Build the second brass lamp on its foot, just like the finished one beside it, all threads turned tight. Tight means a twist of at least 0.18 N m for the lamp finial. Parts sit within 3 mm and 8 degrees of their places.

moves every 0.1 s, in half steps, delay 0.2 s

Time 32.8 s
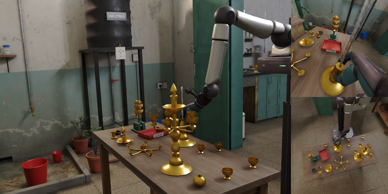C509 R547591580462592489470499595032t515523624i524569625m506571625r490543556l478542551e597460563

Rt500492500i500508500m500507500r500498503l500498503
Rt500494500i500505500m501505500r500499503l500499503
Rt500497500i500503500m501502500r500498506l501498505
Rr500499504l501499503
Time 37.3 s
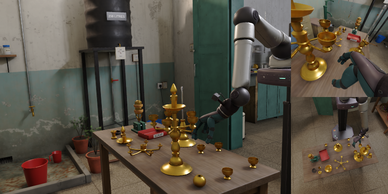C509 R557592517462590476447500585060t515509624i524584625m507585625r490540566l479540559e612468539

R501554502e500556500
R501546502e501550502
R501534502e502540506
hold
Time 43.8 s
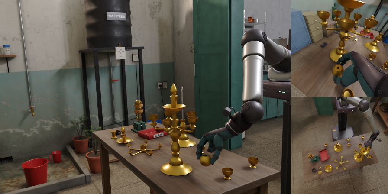C509 R557592485461588473444500583039t515520624i524574625m506574625r490542556l478542551e617482531

R535438636503516497500
R519436638503512497500
R502432637503508497500
R490426633501506497500
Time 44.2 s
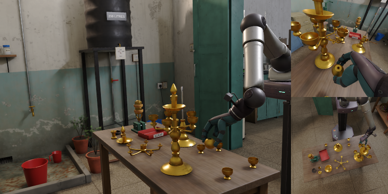C509 R563583505460589478451500587039t515520624i524574625m506574625r490542556l478542551e619467541

R482420629501506497500
R478414624
R479408620501506497500
R482404617500508500500
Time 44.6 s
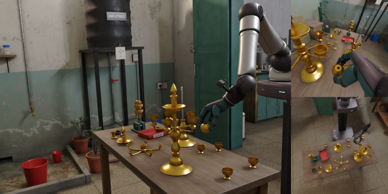C509 R562573523460589479454500589039t515520624i524574625m506574625r490542556l478542551e622454554

R486400615500510500500
R489398612499512503500t503515497r500501500
R491396611499512503500
R492396611499514503500
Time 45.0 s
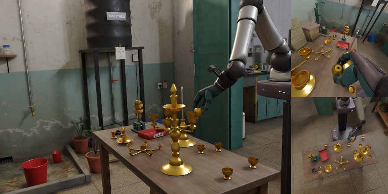C509 R558557543459589481458500591039t515520624i524574625m506574625r490542556l478542551e630442567

R494396608501514502500
R494400604501514502500
R497412592499512503500
R498426577499510503500
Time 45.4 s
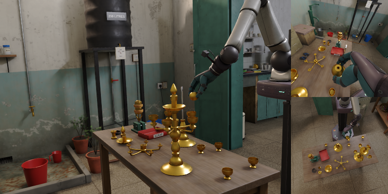C509 R557543557457589483464500593039t516520624i524574625m506574625r490543556l478542551e642434577

R500446559499508503500
R500464542
R501480527
R501490515500502500500
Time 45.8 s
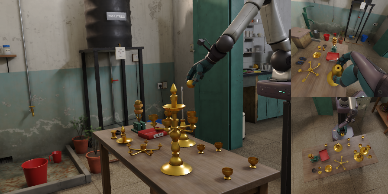C509 R557532569455588485469500595039t516520624i524574625m506574625r490543556l478542551e650430582

hold
hold
Rt500515497
hold
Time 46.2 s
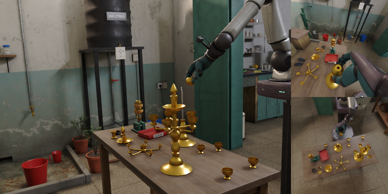C509 R556531571455588486470500595039t516520624i524574625m506574625r490543556l478542551e651430582

hold
R491498512
R480500522
R463502539501500502500
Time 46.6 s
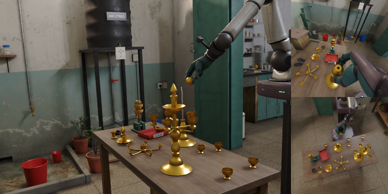C509 R556531571455588486470500595039t515520624i524574625m506574625r490543556l478542551e651430582

R453504546
R455508548
R465508538
R481506524
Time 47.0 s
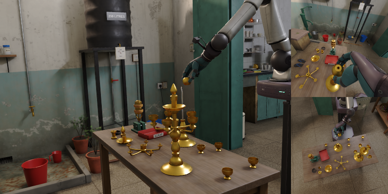C509 R551532576455588486470500595039t515520624i524574625m506574625r490543556l478542551e647431583

hold
hold
hold
R501498502t502515497
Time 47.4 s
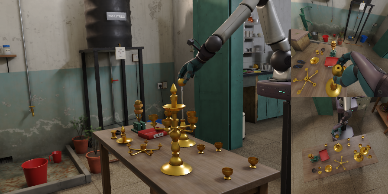C509 R547533580455588486470500595039t515520624i524574625m506574625r490543556l478542551e645432584

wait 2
R503500501
R503502501
R503506501502500499500
R501508502
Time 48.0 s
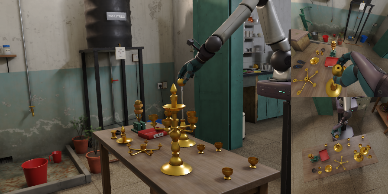C509 R547533580455588486470500595039t515520624i524574625m506574625r490543556l478542551e645432584

R501510502
R501510502
hold
R503504501
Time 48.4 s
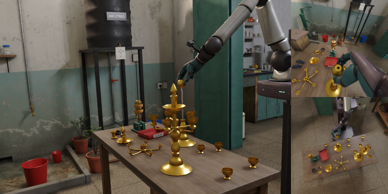C509 R547535580455588487470499595039t516520624i524574625m506574625r490543556l478542551e644433583

R503500501
hold
hold
R503510501
R503526501
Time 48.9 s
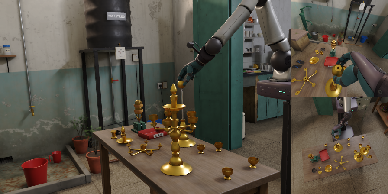C509 R547536580455588487470499595039t516520624i524574625m506574625r490543556l478542551e643433583

R503556501
R503584501
R504610501498500501500
R503618501
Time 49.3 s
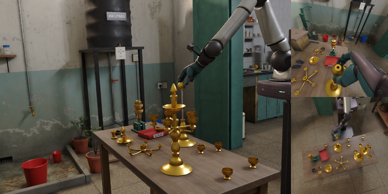C509 R547542580455588487470499595039t516520624i524574625m506574625r490543556l478542551e639435582

R503618501
R503618501e417562463
R503616501
R503606501
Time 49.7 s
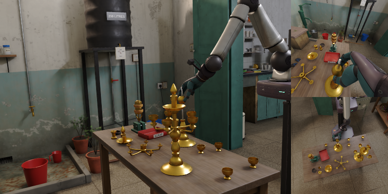C509 R547563580454588486470500595039t516520624i524574625m506574625r490543556l478542551e626443578

R503584501
R503560501t501511498i499494499m500495499
R503534501t500504500i499498500m500498500
Rt500499500i500501500m500501500
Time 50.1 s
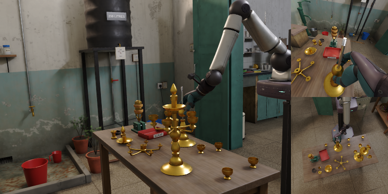C509 R547576580454588486470500595040t516519624i524574625m506574625r490543556l478542551e617452574

Rt500497500i500503500m500503500
Rt500495500i500505500m500505500
Rt500493500i500507500m500507500r500498503l500498504
Rt500495500i500505500m500505500r500497504l500499503
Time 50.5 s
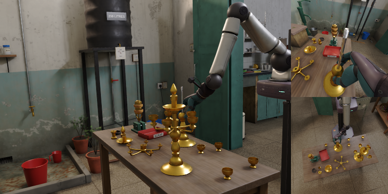C509 R547577580454588486470499595048t515515625i524578626m506578625r490543556l478542551e615453573

Rt500498500r500498506l501498505
Rl500499503
hold
Rr500500502l500500502
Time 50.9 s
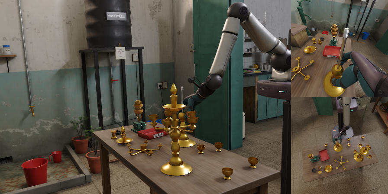C509 R547577580454588486470499595055t515512625i524582626m506582625r490540562l479539556e615453573

Rr500500502
Rr500500502l501500502
Rr500500502
Rl500500502
R503498503l500500501
R513488506
R525474510
R541444515
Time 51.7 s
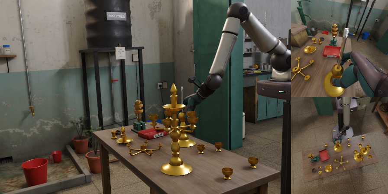C509 R547577580454588486470499595055t515512625i524582626m506582625r490540566l478539559e615453573

R551414518
R548386515
R534368511t500501500i499499500m500499500
R510360503501498497500
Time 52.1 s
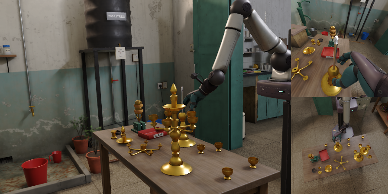C509 R553569582454588486470499595055t515512625i524582626m506582625r490540566l478539559e625444576

R486360496501496497500i500499500
R457366486499492498500
R434378476500490500500t500501500m500499500
R409404464498486501500
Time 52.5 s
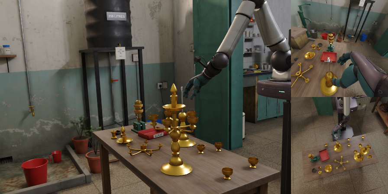C509 R554548583455588486469499595054t515512625i524581626m506581625r490540566l478539559e641434580

R392434458499484503500
R380474453499482503500
R375512453499482503500
R384550454499484503500
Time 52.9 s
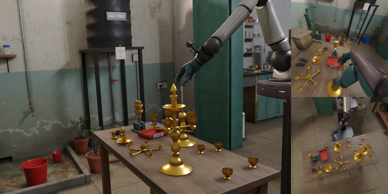C509 R540533577456588482463500593053t515513625i524581626m506580625r490540566l478539559e640434582

R394578457501486502500
R411602464501490502500
R423618468500492500500
R436628474500494500500
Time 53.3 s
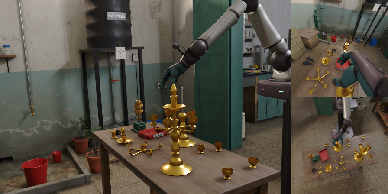C509 R520542569457588478454500589053t515513625i524581626m506580625r490540566l478539559e624445580

R443634476
R450638479
R453640481500498500500
R457640479
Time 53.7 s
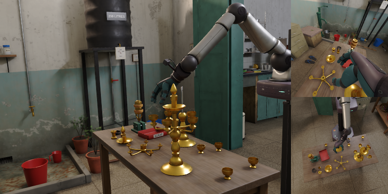C509 R510562565458588477452500588053t515513625i524581626m506580625r490540566l478539559e610459575

R459638480
R462628484e448618467
R467614484
R472586487
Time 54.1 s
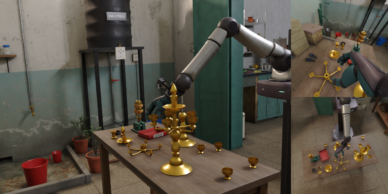C509 R504581562459588477451500587053t515513625i524581626m506580625r490540566l478539559e600477571

R479562488
R487534494
hold
hold
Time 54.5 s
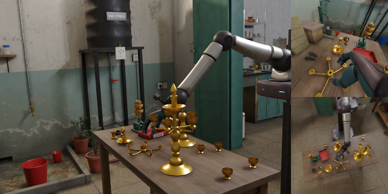C509 R499596560459588477451500587053t515513625i524581626m506580625r490540566l478539559e596489568

hold
R503500501
hold
R501502502
R497510499t500506500i500497500m500497500r500500499
R492522496t500504500i500495500m500496500r500500501
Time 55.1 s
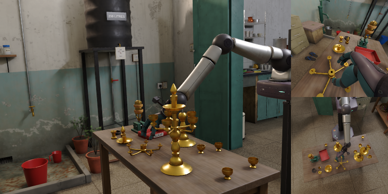C509 R499596560459588477451500587053t515513625i524581626m506580625r490540566l478539559e596490568

R487532492t500505500i500497500r499500500
R481540490t500503500i500496500m500496500r500500501
R481540490t500505499r500500499
R484540491t500503500i500495500m500496500r501500500
